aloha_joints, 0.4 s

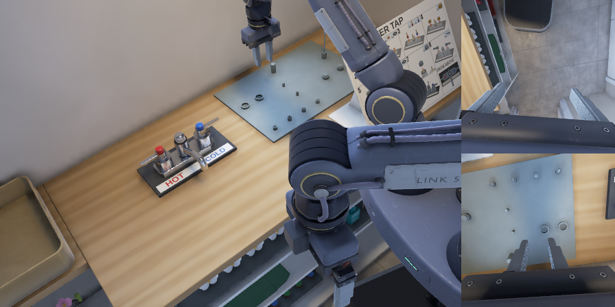R joints 51 26 -34 78 13 61 -5, 183 -684 170, 0 0 -100, 98 19 0, 32. L joints -27 17 -3 85 -17 87 27, 427 127 382, 0 0 -100, 0 100 0, 110. Torso joints 570. Base. Camera 591 428 974, -15 -69 -71, -93 35 -14
[-0.477, 0.297, -0.044, 1.475, -0.303, 1.524, 0.471, 1.00, 0.884, 0.452, -0.602, 1.361, 0.219, 1.058, -0.090, 0.29, 0.570, 0.000, 0.000, 0.000]

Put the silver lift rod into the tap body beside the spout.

[-0.476, 0.298, -0.045, 1.475, -0.304, 1.523, 0.471, 1.00, 1.146, 0.502, -0.586, 1.236, 0.321, 1.134, -0.305, 0.29, 0.570, 0.000, 0.000, 0.000]
